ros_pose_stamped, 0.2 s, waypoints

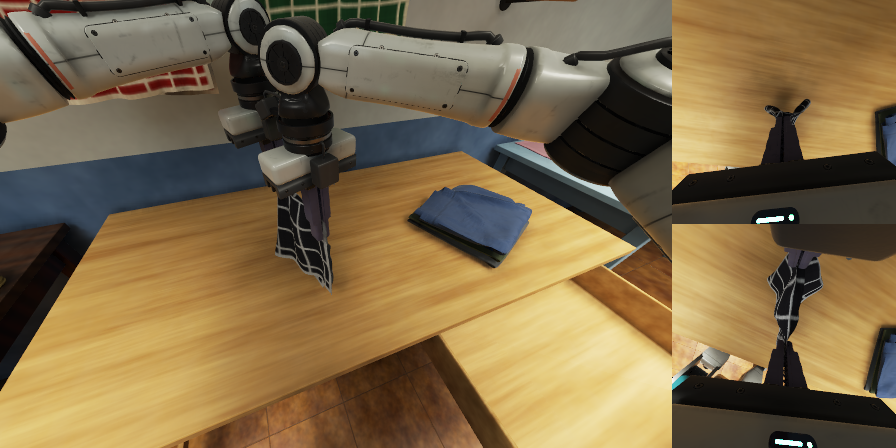R 451 29 1001, 4 -4 -100, 60 -79 6, 3. L 558 112 1024, 5 -4 -100, 61 -79 6, 2. Base. Head 0 42. Camera 154 0 1286, 74 0 -67, 0 -100 0
right_pose: {position: {x: 0.4508, y: 0.0286, z: 1.0012}, orientation: {x: 0.947, y: 0.319, z: 0.011, w: 0.027}}
right_gripper: {position: 0.0031}
left_pose: {position: {x: 0.5578, y: 0.1124, z: 1.0237}, orientation: {x: 0.946, y: 0.324, z: 0.015, w: 0.029}}
left_gripper: {position: 0.0019}
base: {forward: 0.0000, left: 0.0000, turn_left: 0.000}
head: {pan: -0.002, tilt: 0.734}

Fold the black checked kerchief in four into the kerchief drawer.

right_pose: {position: {x: 0.4542, y: 0.0141, z: 1.0058}, orientation: {x: 0.927, y: 0.372, z: 0.019, w: 0.037}}
right_gripper: {position: 0.0000}
left_pose: {position: {x: 0.5510, y: 0.1099, z: 1.0284}, orientation: {x: 0.925, y: 0.377, z: 0.022, w: 0.039}}
left_gripper: {position: 0.0008}
